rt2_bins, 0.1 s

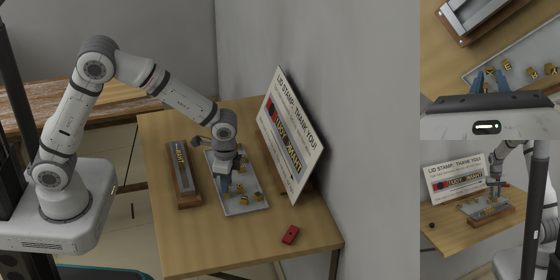R 553 47 49, 0 0 -100, 13 99 0, 28. Camera 725 -1154 1242, -13 75 -64, 99 13 -5

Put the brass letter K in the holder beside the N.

0 128 128 128 128 128 128 190
